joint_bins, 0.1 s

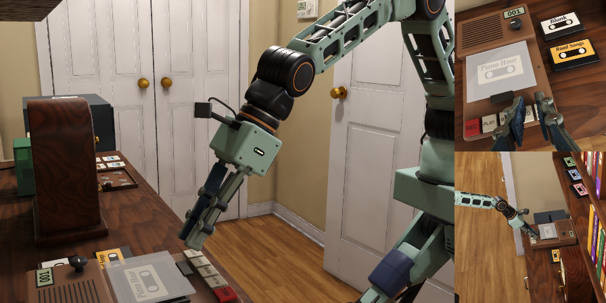R joints -17 38 -4 78 -11 32 22, 743 143 87, 54 0 -84, 0 -100 0, 18. Torso joints 231. Camera 951 732 367, -40 -89 -24, -91 41 0

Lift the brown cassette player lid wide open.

113 128 115 135 122 112 144 104 128
